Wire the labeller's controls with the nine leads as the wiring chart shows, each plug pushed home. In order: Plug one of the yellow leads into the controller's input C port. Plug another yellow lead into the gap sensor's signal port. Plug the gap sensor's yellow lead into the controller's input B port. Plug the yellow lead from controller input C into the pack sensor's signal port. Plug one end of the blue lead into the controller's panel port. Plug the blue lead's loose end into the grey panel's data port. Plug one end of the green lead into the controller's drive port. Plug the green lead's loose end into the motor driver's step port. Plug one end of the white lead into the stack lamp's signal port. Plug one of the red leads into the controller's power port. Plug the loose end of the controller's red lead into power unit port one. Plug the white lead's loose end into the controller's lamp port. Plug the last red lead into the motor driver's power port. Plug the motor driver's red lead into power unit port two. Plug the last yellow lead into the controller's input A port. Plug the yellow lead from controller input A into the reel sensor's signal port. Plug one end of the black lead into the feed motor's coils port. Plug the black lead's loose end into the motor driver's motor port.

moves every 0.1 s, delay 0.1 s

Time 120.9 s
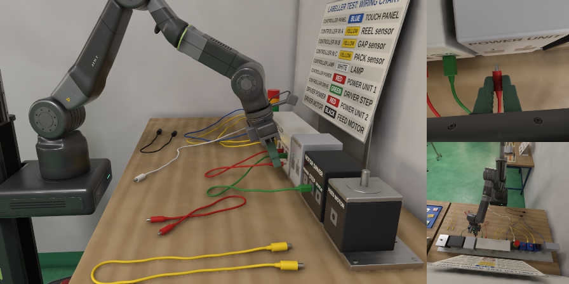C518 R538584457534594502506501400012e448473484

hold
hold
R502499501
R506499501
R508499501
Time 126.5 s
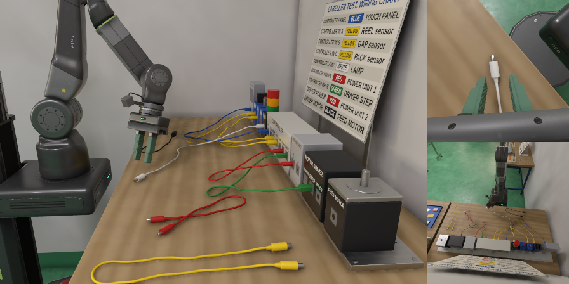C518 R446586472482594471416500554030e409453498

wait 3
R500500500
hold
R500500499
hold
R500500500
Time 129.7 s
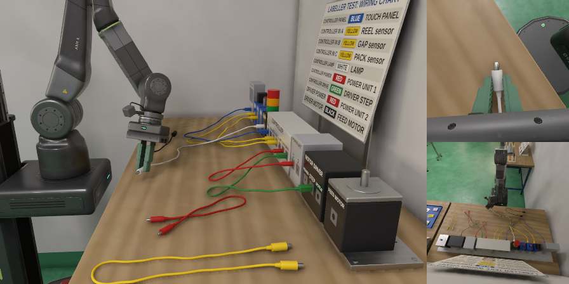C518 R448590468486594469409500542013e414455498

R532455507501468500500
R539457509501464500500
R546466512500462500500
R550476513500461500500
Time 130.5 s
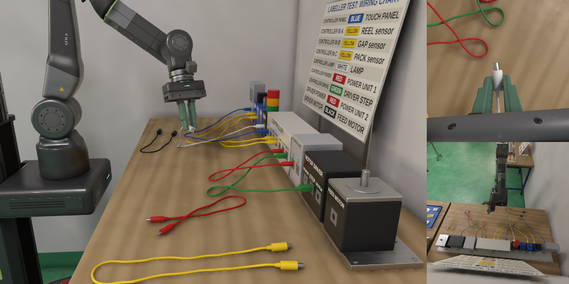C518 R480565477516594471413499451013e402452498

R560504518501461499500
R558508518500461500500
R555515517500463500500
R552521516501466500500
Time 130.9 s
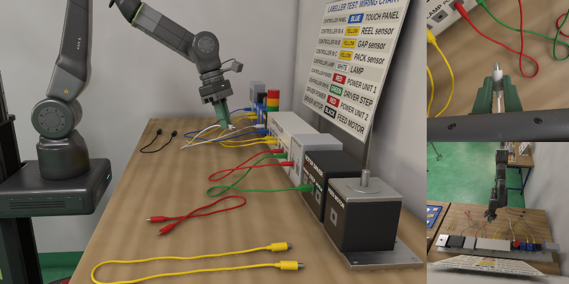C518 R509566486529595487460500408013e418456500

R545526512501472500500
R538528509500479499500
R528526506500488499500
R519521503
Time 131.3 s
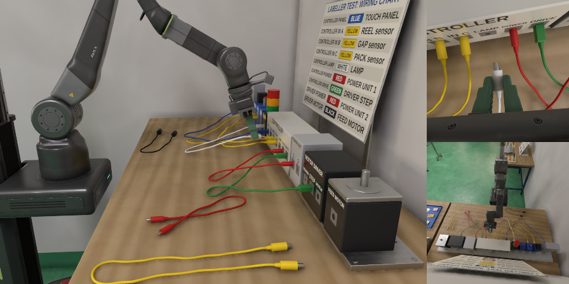C518 R529577492531595500501500400013e437466501

R510513501500499500500
R505506500
hold
R500500500
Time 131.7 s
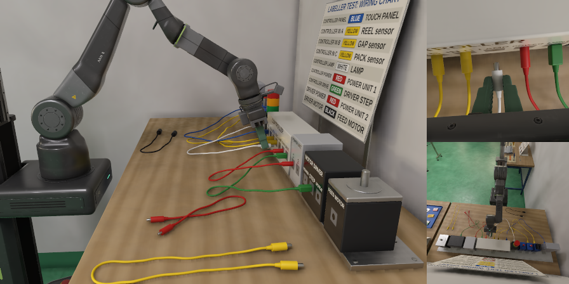C518 R535583493531595501506500400013e445470501

R499500500
hold
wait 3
R499498500
hold
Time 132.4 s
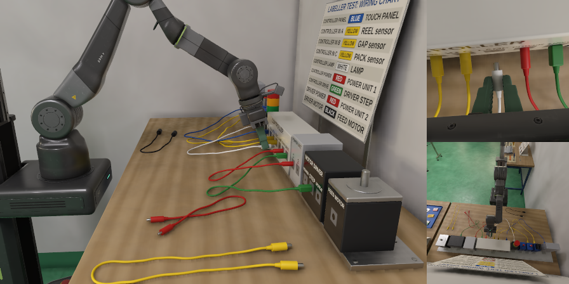C518 R536584493531595501505500400013e445471501

hold
hold
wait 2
R502500500
R505501500
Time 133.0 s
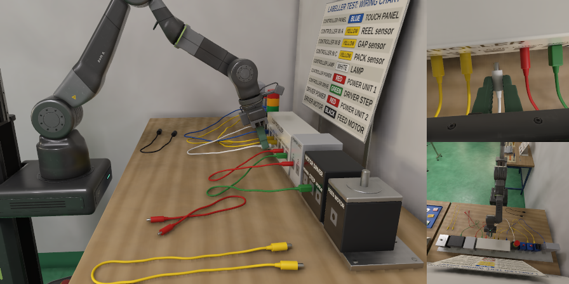C518 R536583493531595501505500400013e445470501

R507501501
R508500501
R508499501
R508499500
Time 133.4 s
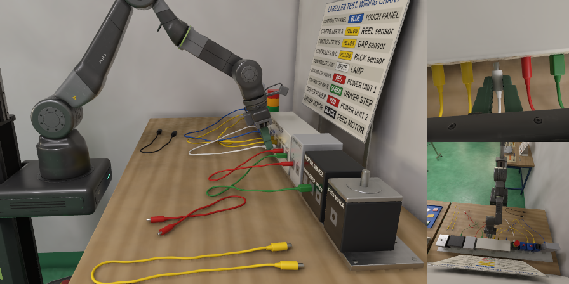C518 R539584494531595501505500400013e447472502

R508499500
R509499500
R510499500
R511499500
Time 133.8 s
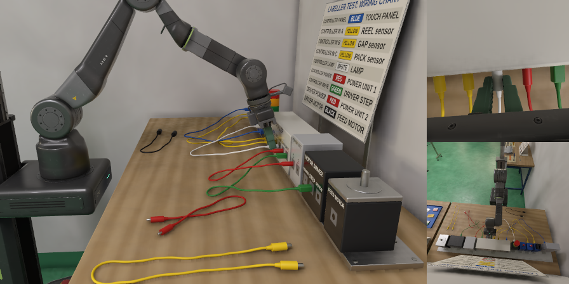C518 R541584494530595501505500400013e449474502

hold
hold
R502499500
R499499500
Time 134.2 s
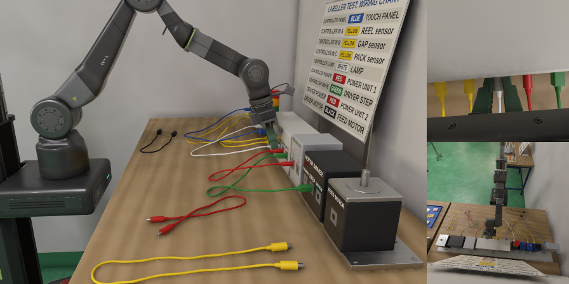C518 R542584494529596501506500400013e450475502

R498499500
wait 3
R498499499500500500512
hold
hold
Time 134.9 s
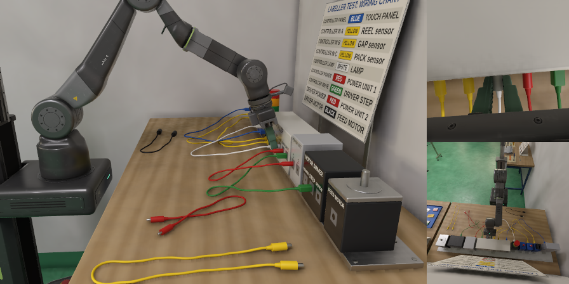C518 R542584494531595502506500400013e449474502

hold
hold
hold
R499497501
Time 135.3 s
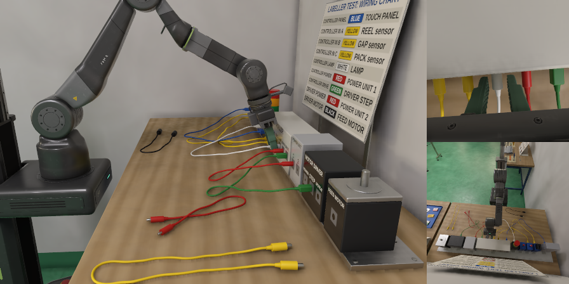C518 R542584494531595501505500400025e449474502

R499492501
R496485498500502499500
R491478493501504499500
R484475484501510500500
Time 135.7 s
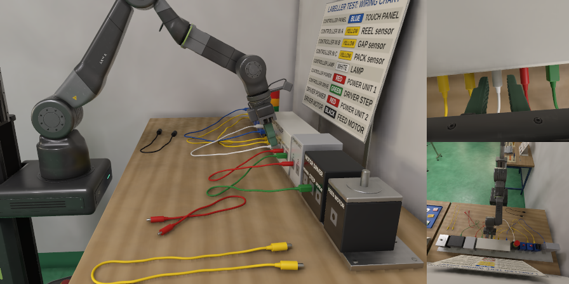C518 R542581493532595501504500400025e447472501

R476477473500519500500
R470482462499527500503
R464488452500534500500
R461494446500538500500
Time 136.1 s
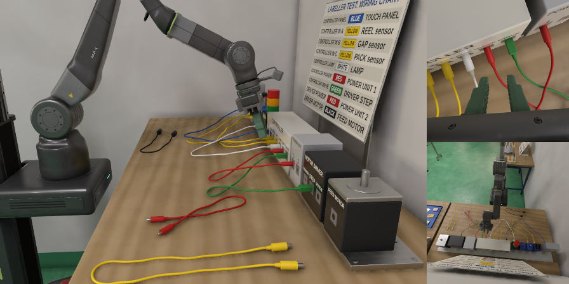C518 R531571480531595492473500404025e437465498

R459497444499539500500
R458498444499540500500
R458499444499540500500
R457500444499540500500
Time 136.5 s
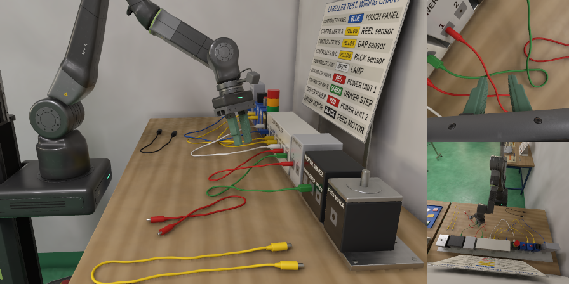C518 R516570459523595478430501429028e430461492

R457500445499540500500
R458501447499539500500
R459504449499538501500
R462508453499537501500
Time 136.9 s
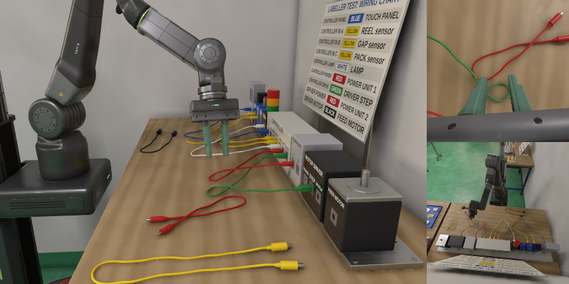C518 R497570433505594468401501486028e427460485

R466513458499534500500
R469519464499532500500
R472524468499530501500
R476524472499527501500
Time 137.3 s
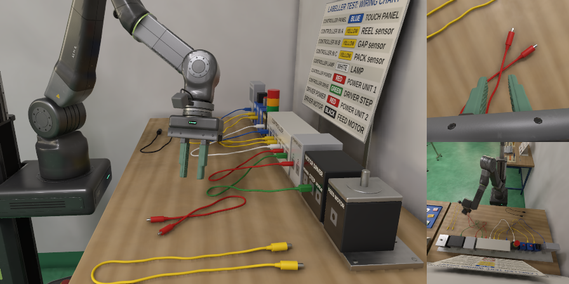C518 R485575417491594468405501530028e430463476

R479522476500523500500
R483517482500518500500
R488511488499512500500
R493505494499506500500
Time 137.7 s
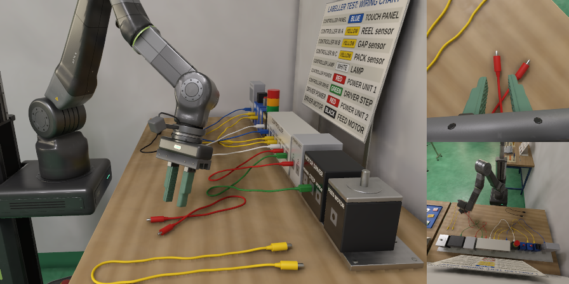C518 R476586406479594474422500562028e436469466

hold
R499500501500501500500
hold
hold
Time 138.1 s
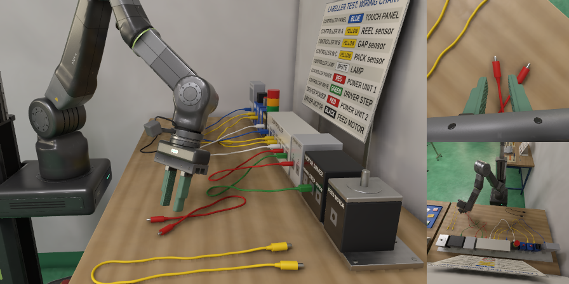C518 R475587405478594474424500565028e436470465

R498505499500498500500
R496513497500497500500
R495520495500497500500
R495522495500497500500
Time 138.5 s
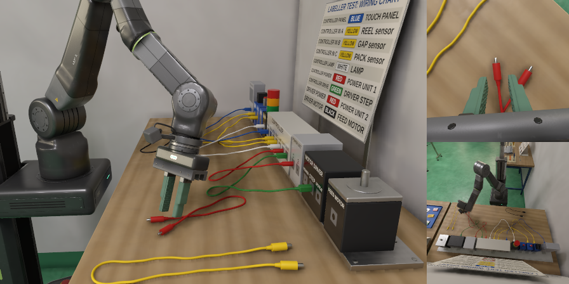C518 R474591403478594474423500563028e438471464

R496518496
R497511498
R498504499499500500500
hold
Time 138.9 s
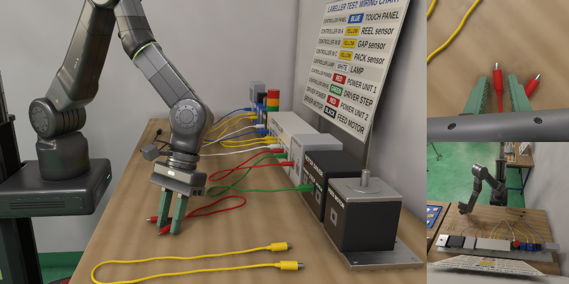C518 R473597402479594474421500562028e441474460

hold
R499499501500500500472
hold
hold
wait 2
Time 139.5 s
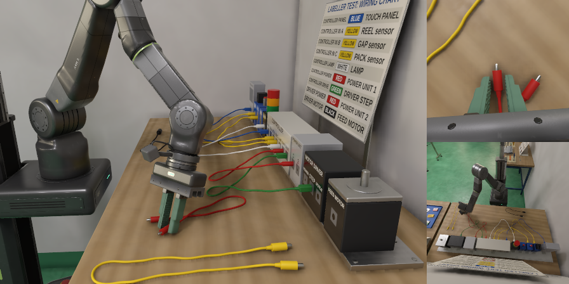C518 R473598401478594473421500562012e441474460

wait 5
R499498502
hold
hold
hold
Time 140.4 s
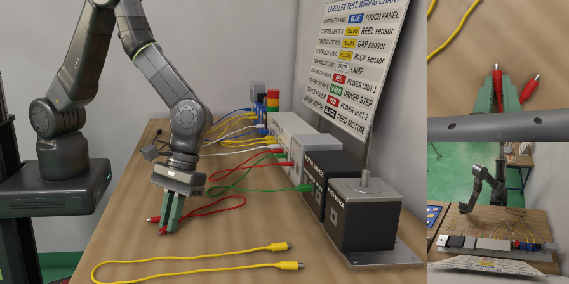C518 R473597402478594473421500562011e441474460

R500496501
R500491501500499500500
R502483502500496500500
R504477503500492500500
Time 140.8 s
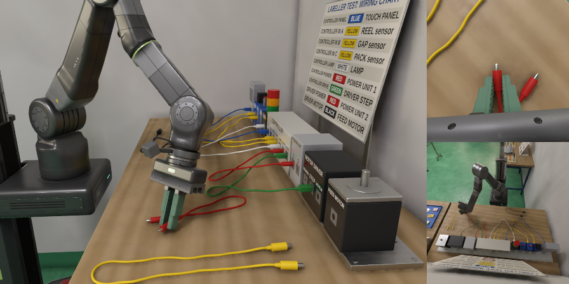C518 R473596402478594473421500561011e440474461

R509471504500484500500
R514467506500477499500
R519465508500470499500
R522466509501465500500
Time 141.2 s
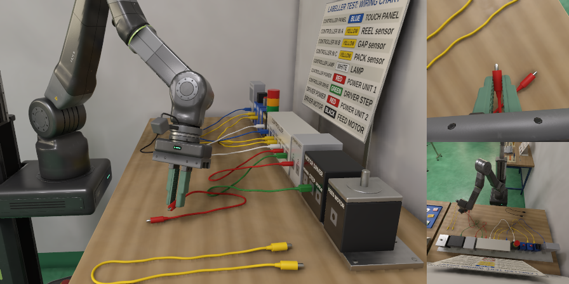C518 R478583404487594468407500537011e434468466

R525471511501463500500
R529476513501462500500
R532483515500462500500
R535490516500462500500
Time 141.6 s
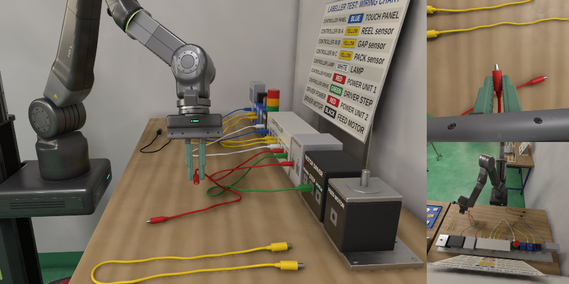C518 R489571409505594467401499483011e427463473

R538495519501462500500
R539498520501463500500
R539500520501463500500
R538500520500462500500
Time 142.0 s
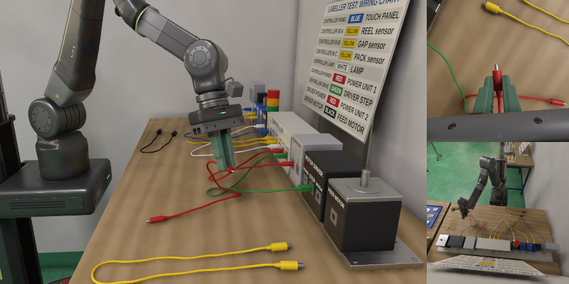C518 R506570416521595475425499434011e429463475

R538501520500462499500
R537503521501462500500
R535507520501464500500
R534512518500468500500
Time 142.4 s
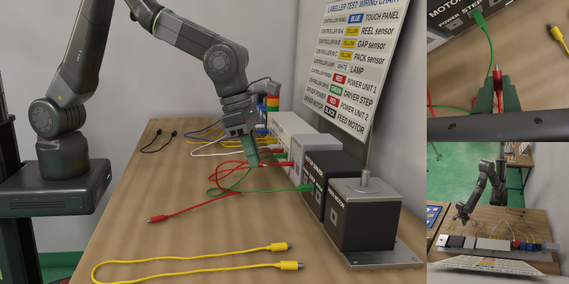C518 R522571425530595491471500404011e436467474

R531517514500475500500
R527519511500482500500
R521519507500489499500
R515516504
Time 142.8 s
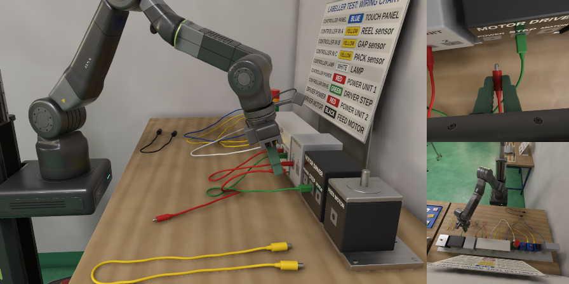C518 R535579431531595501504500400011e447475472

R510511501500499500500
R505505501
hold
R499499501
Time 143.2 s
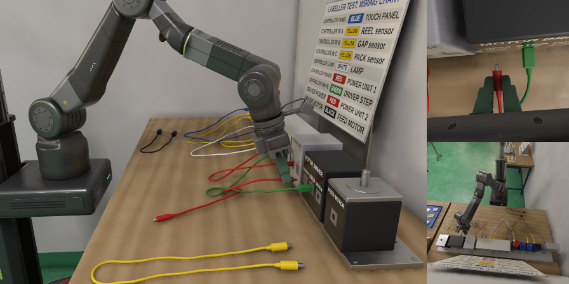C518 R539583431531595502506500400011e452479471

hold
hold
hold
R502499500
R506499500
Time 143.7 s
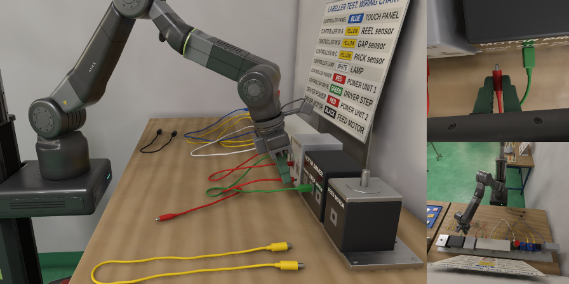C518 R539583431531595502506500400011e452479471

R508499501
R508499501
R508499501
R508499501
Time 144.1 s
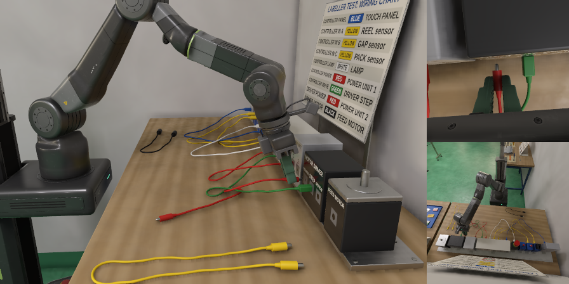C518 R542583431531595502506500400011e454481471

R508498501
R508498501
R510498501
R510498501
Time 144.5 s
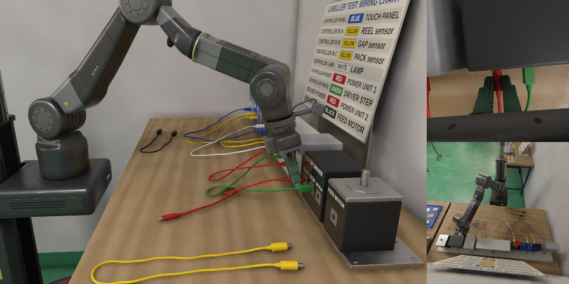C518 R545584431530595502506500400011e456484470

R509498501
hold
hold
R502498501
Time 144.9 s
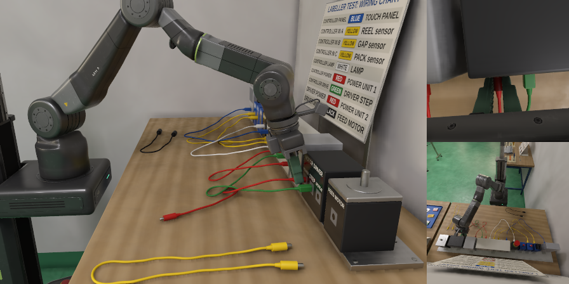C518 R546584431529596502506501400011e457485470

R499498501
R498498501
hold
hold
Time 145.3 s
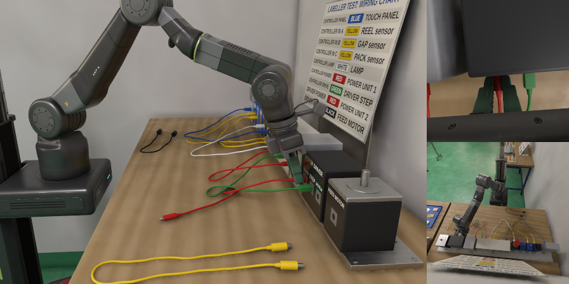C518 R546584431531595502506500400011e456484470

R499498501500500499512
hold
hold
hold
hold
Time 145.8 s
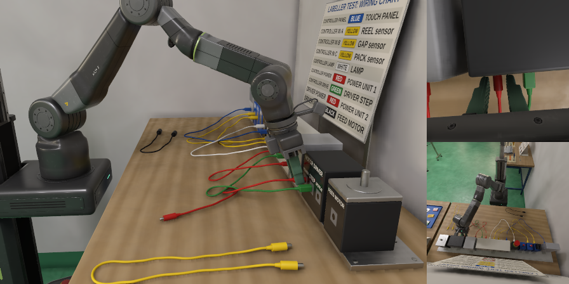C518 R546583431531595502506500400023e456483471

hold
R498497501
R498492501
R496485500500501500500
R492479499500503500500
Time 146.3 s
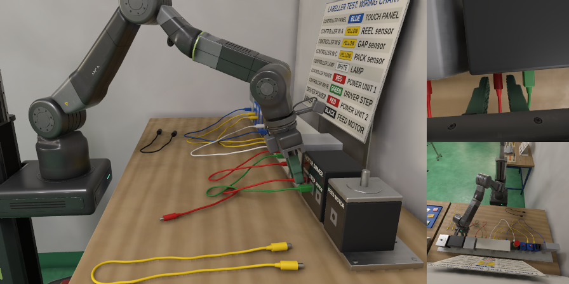C518 R546582431532595502506500400023e455483471

R486476498500509500500
R480477497500517500500
R474482495500525500505
R470488493499531500500
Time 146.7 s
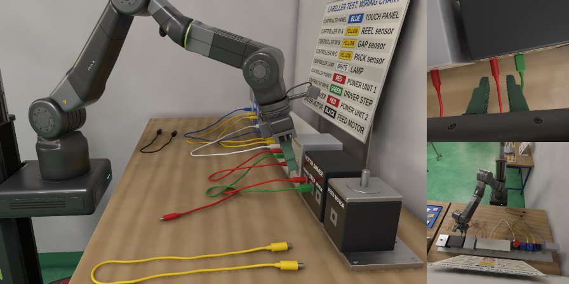C518 R540573430531595498492500400023e449477472

R466493492499536500500
R465496492499538500500
R464498491500538500500
R463499491500539499500
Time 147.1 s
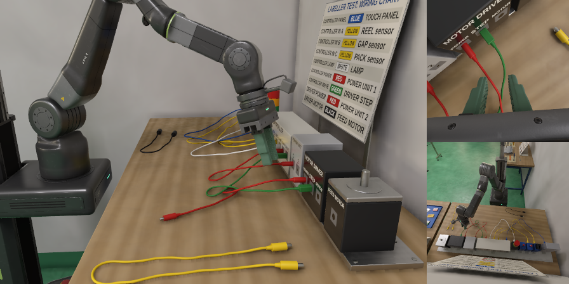C518 R527570426527595482445500416028e441469476

R463499491499539499500
R463499493499539500500
R463499493500539501500
R462499493500539500500
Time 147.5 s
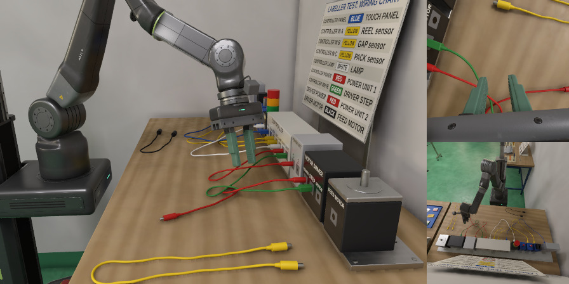C518 R514570422516594471412500453028e436466478

R462500493499538500500
R463503495499538500500
R467509496499539500500
R469515496500539501500
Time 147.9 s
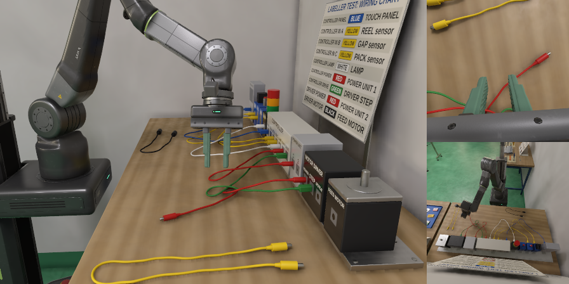C518 R496570419495594467401500514028e433464477

R472519497500538501500
R474522498499538500500
R476523499499536500500
R479521499500532500500
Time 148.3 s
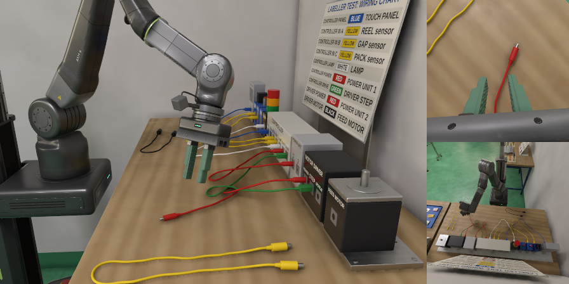C518 R484578417478594474424500566028e437468473

R485516500500524500500
R489510500500516500500
R494505501500509500500
R497501501500504500500
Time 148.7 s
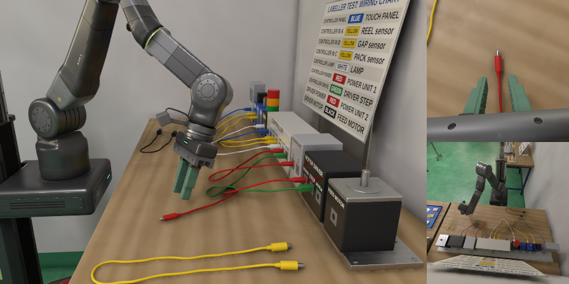C518 R478586416470594484453500588028e440471468

hold
hold
R496506499
R492513497500499500500
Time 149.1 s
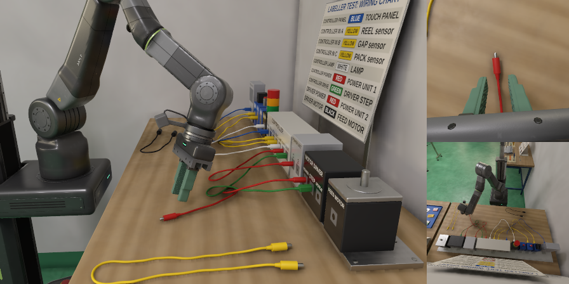C518 R477586417469594485457500590028e440471468

R490520495
R489522495499499500500
R491519497499499500500
R495511499
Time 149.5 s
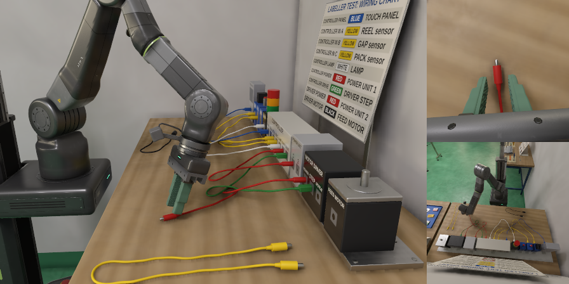C518 R474594414469594485456500590028e443474465

R497504500
hold
R499499501
R499499501500500500472
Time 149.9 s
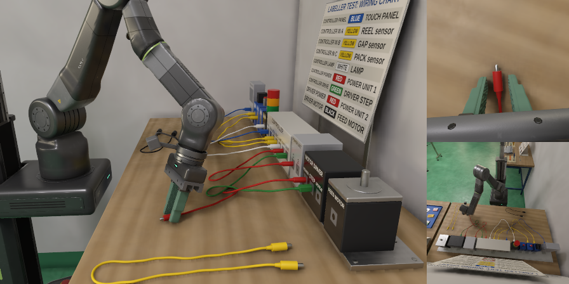C518 R473597414469594484455500589028e443475464

hold
hold
hold
hold
